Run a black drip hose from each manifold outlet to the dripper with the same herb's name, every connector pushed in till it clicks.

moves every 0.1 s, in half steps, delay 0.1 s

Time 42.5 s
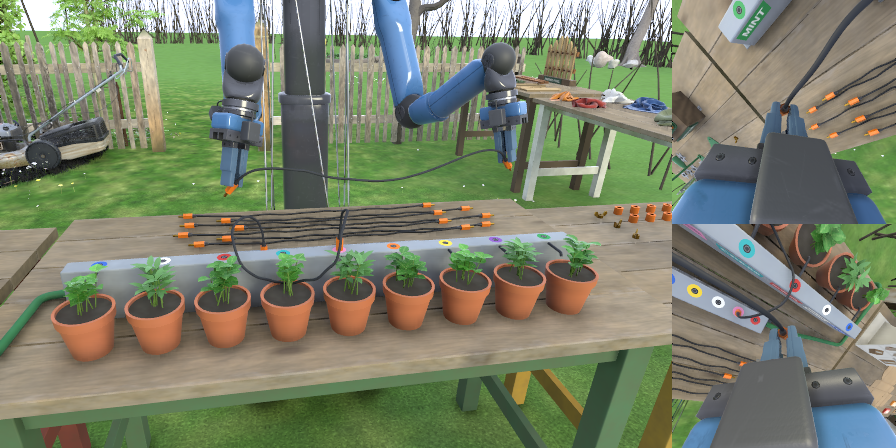C524 R452576463490594468441468426013e441555553 L603577518516596476425527560012e556561589

R603500494492518476500 L441498478482486521500
R611502507490516478500 L431502478484486519500
R608502511490514480500 L429504480484486517500
R608506513488514479500 L422510481482488517500
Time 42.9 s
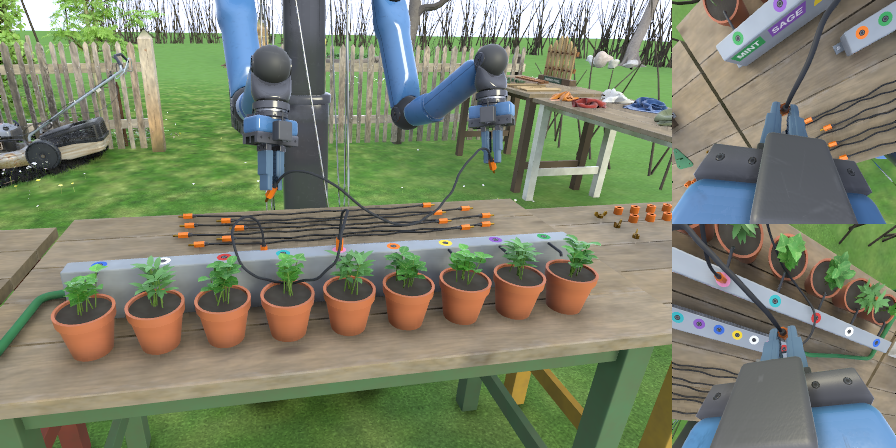C524 R474576459502593462426476437013e448552551 L592576513505593464414522546012e553562593

R608510511488516477500 L414518481482488517500
R606514509488516477500 L408526482482486517500
R604514508488514479500 L403532485482486517500
R604516510488514479500 L401534487482488517500
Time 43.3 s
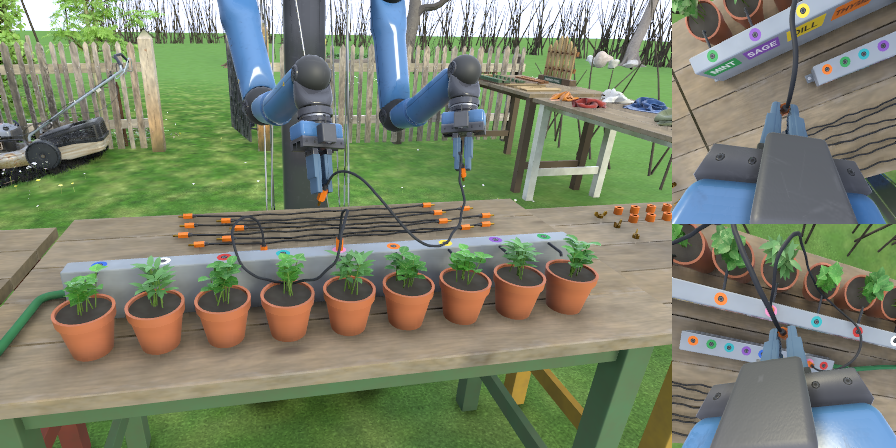C524 R501579461513587452415485449013e456553556 L570581508497587451407515533012e542567604

R604518508488514479500 L403536485482488517500
R595522504486514477500 L414550483482486519500
R582528498486516477500 L428566482482486519500
R559536489491512484500 L454582477485490513500
